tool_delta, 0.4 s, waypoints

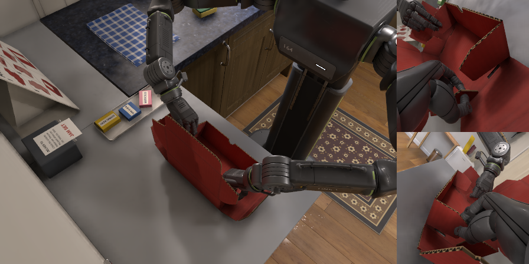R -5 788 549, 10 96 -25, 65 -26 -72, 0, tips 13 34 104, 21 43 106, 4 44 104, -8 33 50, -18 33 45. L 110 815 363, -13 96 -27, 69 -10 -71, 0, tips 14 -31 91, 17 -42 89, 6 -38 51, -9 -36 47, -18 -35 43. Base. Camera 841, 2 82 57, 100 -2 0

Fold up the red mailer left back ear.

R489497516500530500500t504528484i494482491m500488492r500501497l500501498 L501500503500501500500t503483491i504516483m500501502r500501500l500500500 B500500500
